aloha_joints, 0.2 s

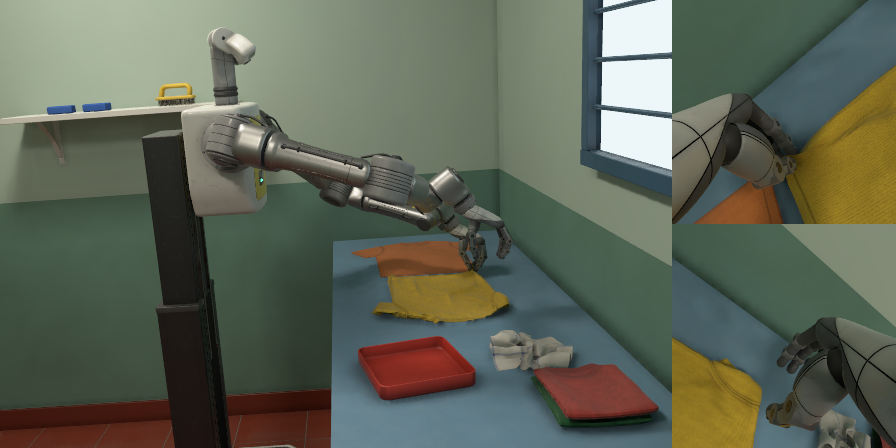R joints 70 32 -85 88 37 -66 86, 738 -38 973, 0 0 -100, 100 0 0, 50, tips 13 18 134, 25 84 136, 7 84 135, -12 84 132. L joints 39 36 -49 69 32 -45 37, 764 300 833, 0 0 -100, -100 9 0, 0, tips 18 -45 133, 25 -60 135, 6 -60 135, -11 -55 131. Torso joints 847. Base. Camera 336 -1795 1482, -1 98 -22, 100 -1 -7
[0.672, 0.633, -0.850, 1.204, 0.556, -0.787, 0.649, 0.00, 0.018, -0.045, 0.133, 0.025, -0.060, 0.135, 0.006, -0.060, 0.135, -0.011, -0.055, 0.131, 1.213, 0.560, -1.475, 1.542, 0.639, -1.145, 1.501, 0.48, 0.013, 0.018, 0.134, 0.025, 0.084, 0.136, 0.007, 0.084, 0.135, -0.012, 0.084, 0.132, 0.847, 0.000, 0.000, 0.000]

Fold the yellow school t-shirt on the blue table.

[0.681, 0.666, -0.837, 1.275, 0.575, -0.844, 0.657, 0.00, 0.019, -0.057, 0.128, 0.023, -0.050, 0.131, 0.006, -0.056, 0.133, -0.011, -0.055, 0.131, 1.216, 0.561, -1.470, 1.544, 0.642, -1.149, 1.497, 0.48, 0.013, 0.018, 0.134, 0.025, 0.083, 0.136, 0.007, 0.084, 0.135, -0.012, 0.084, 0.132, 0.822, 0.000, 0.000, 0.000]
